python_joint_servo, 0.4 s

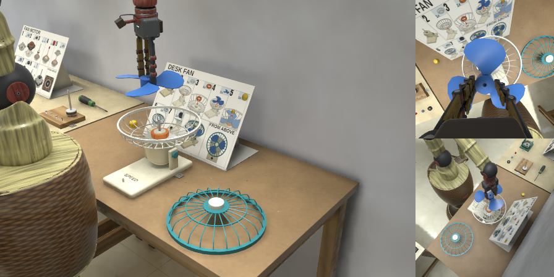R joints -10 -8 26 108 2 53 15, 460 84 332, 0 2 -100, -11 -99 -2, 50. Torso joints 252. Camera -146 -1129 779, 50 74 -45, 82 -57 0
arm.servo_j([-0.177, -0.141, 0.460, 1.890, 0.027, 0.930, 0.270])
arm.gripper.move(0.050)
torso.move(0.252)

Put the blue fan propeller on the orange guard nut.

arm.servo_j([-0.117, -0.079, 0.528, 1.897, 0.014, 0.792, 0.067])
arm.gripper.move(0.038)
